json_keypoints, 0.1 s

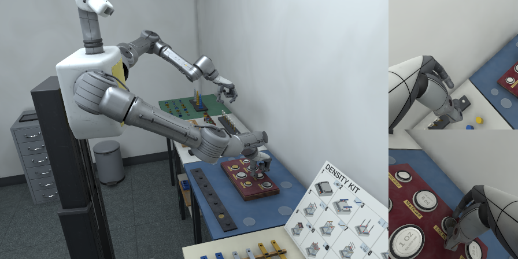R 675 90 42, 1 0 -100, 90 45 1, 12, tips 16 32 123, 18 71 124, 7 49 68, -11 47 60. L 580 410 292, 0 0 -100, -100 2 0, 14, tips 16 -29 123, 18 -72 124, 7 -47 80, -11 -44 71. Base. Camera 335 -1167 851, 4 91 -40, 100 -7 -6
{"right": {"points": [674.0, 90.0, 162.1, 660.6, 82.9, 42.0, 689.3, 97.2, 42.2], "thumb": [16.5, 31.6, 122.8], "index": [17.9, 71.0, 124.0], "middle": [6.9, 48.6, 67.7], "ring": [-10.8, 46.7, 60.5]}, "left": {"points": [580.2, 410.8, 412.5, 563.3, 410.7, 292.4, 597.6, 410.0, 292.5], "thumb": [16.1, -29.1, 122.6], "index": [17.5, -72.4, 124.0], "middle": [7.2, -47.0, 79.8], "ring": [-10.6, -43.6, 71.1]}, "base": [0.0, 0.0, 0.000]}

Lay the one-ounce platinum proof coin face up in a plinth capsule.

{"right": {"points": [673.3, 90.0, 161.8, 658.8, 82.3, 41.7, 689.8, 97.7, 41.9], "thumb": [16.7, 29.8, 122.9], "index": [17.9, 71.5, 123.9], "middle": [6.9, 48.0, 67.9], "ring": [-10.8, 46.8, 60.5]}, "left": {"points": [580.2, 410.8, 412.5, 563.2, 410.8, 292.4, 597.7, 410.0, 292.5], "thumb": [16.4, -29.9, 122.5], "index": [17.3, -72.3, 124.0], "middle": [7.2, -47.1, 79.9], "ring": [-10.6, -43.6, 71.2]}, "base": [-0.1, 0.0, 0.000]}
